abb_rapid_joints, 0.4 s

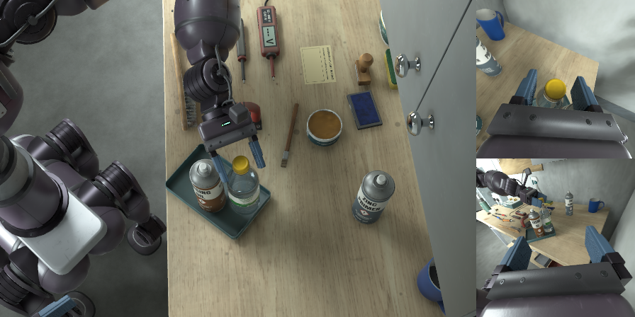R joints 34 2 11 113 -101 88 -42, 567 -79 263, 19 98 -7, 98 -19 5, 94. L joints 29 89 -34 129 34 -26 -125, 561 304 207, 81 -41 -43, -45 -89 0, 60. Torso joints 259. Camera 858 25 1175, -30 27 -91, 75 66 -5
T_ROB_R: MoveAbsJ [34.4,1.9,11.0,112.6,-101.3,87.7,-41.9], vmax, fine, tool0;
T_ROB_R: g_MoveTo 94.0;
T_ROB_L: MoveAbsJ [28.8,88.8,-33.8,129.3,33.7,-26.3,-124.6], vmax, fine, tool0;
T_ROB_L: g_MoveTo 60.4;
Set_torso [259.3];

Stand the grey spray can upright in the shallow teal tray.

T_ROB_R: MoveAbsJ [34.4,1.9,11.0,112.5,-101.3,87.7,-41.9], vmax, fine, tool0;
T_ROB_L: MoveAbsJ [30.7,97.6,-31.7,131.8,41.3,-26.2,-121.4], vmax, fine, tool0;
